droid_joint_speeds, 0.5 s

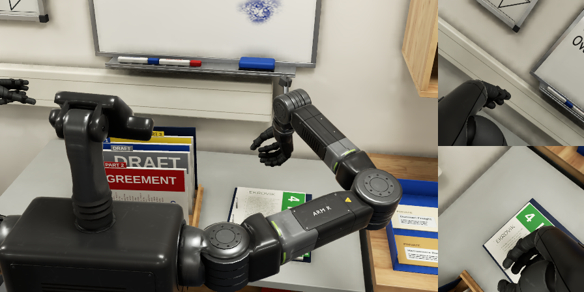R joints 99 63 -80 98 89 -78 119, 536 -274 1102, 25 74 -63, 39 -67 -63, 15, tips 15 32 124, 21 62 125, 4 62 125, -13 63 122, -27 65 109. L joints 46 46 11 107 65 -77 75, 527 340 1251, 50 -81 -30, -85 -52 -1, 96, tips 15 12 123, 21 -106 124, 4 -106 125, -13 -107 122, -28 -104 102. Torso joints 300. Base. Camera -687 -277 1823, 86 8 -50, 9 -100 -1

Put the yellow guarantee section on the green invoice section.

[0.16, -0.34, 0.10, -0.02, -0.15, -0.05, -0.28, 0.84, 0.000, 0.000, 0.000, 0.000, 0.000, 0.000, 0.000, 0.000, 0.000, 0.000, 0.000, 0.000, 0.000, 0.000, 0.000, 0.00, 0.00, 0.00, 0.00, 0.00, 0.00, 0.00, 0.00, 0.000, 0.000, 0.000, 0.000, 0.000, 0.000, 0.000, 0.000, 0.000, 0.000, 0.000, 0.000, 0.000, 0.000, 0.000, 0.000, 0.000, 0.000, 0.000]
